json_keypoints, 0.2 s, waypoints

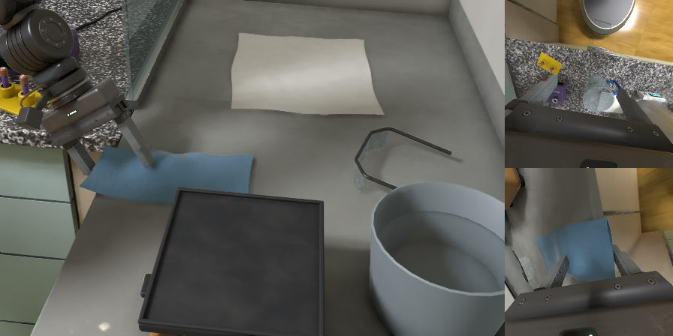R 365 -487 6, -15 -56 -82, -4 83 -56, 78. L 449 -86 272, 0 0 -100, 0 100 0, 110. Camera -335 -761 557, 80 10 -59, 16 -99 5
{"right": {"points": [383.6, -419.8, 103.9, 367.2, -527.2, 33.2, 363.2, -446.2, -21.3]}, "left": {"points": [449.7, -85.9, 391.7, 449.5, -20.7, 271.8, 449.5, -150.7, 271.6]}}

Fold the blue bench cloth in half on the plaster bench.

{"right": {"points": [382.8, -419.7, 118.1, 366.8, -518.4, 41.3, 363.9, -454.8, -1.5]}, "left": {"points": [449.7, -84.9, 392.8, 449.6, -19.8, 272.8, 449.5, -149.8, 272.8]}}
